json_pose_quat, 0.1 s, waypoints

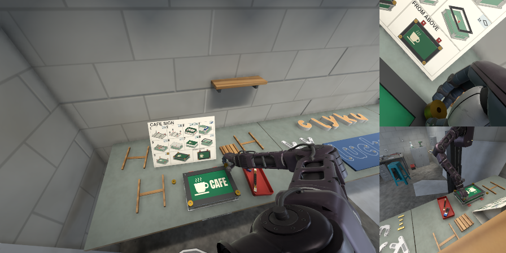R 407 -434 911, 0 0 -100, 99 -17 0, 18, tips 12 22 104, 20 53 106, 5 53 106, -9 36 47, -18 35 43. Base. Head -28 42. Camera 124 -43 1605, 66 -34 -67, -47 -89 0
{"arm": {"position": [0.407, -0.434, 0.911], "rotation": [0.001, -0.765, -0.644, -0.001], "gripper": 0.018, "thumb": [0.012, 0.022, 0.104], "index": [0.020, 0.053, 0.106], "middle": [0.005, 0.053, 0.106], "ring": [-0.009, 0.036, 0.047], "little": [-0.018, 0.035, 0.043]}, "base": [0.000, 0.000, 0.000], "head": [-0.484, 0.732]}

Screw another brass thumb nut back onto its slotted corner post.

{"arm": {"position": [0.407, -0.435, 0.910], "gripper": 0.003, "thumb": [0.014, 0.037, 0.100], "index": [0.019, 0.045, 0.102], "middle": [0.005, 0.045, 0.102], "ring": [-0.008, 0.035, 0.047]}, "head": [-0.473, 0.737]}
